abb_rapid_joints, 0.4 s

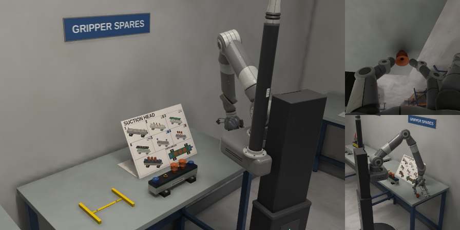R joints -2 46 -23 117 1 33 33, 451 -189 903, -19 -16 -97, 42 -90 7, 37, tips 0 -32 176, 30 125 157, 0 28 178, -30 125 157. Torso joints 888. Base. Camera -958 1033 1799, 81 -46 -37, -48 -88 3
MoveAbsJ [-2.1,46.3,-23.0,116.6,1.0,32.7,33.2], vmax, fine, tool0;
g_MoveTo 36.5;
Set_thumb [0.0,-31.6,175.7];
Set_index [30.3,124.9,156.7];
Set_middle [0.0,28.2,178.0];
Set_ring [-30.3,124.6,156.9];
Set_torso [887.7];
Set_base [0.0,0.0,0.0];

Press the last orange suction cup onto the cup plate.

MoveAbsJ [-1.0,48.9,-21.8,115.9,2.4,30.0,33.6], vmax, fine, tool0;
g_MoveTo 25.0;
Set_thumb [0.0,-26.6,174.7];
Set_index [30.3,119.5,161.2];
Set_middle [0.0,19.9,175.8];
Set_ring [-30.3,119.1,161.4];
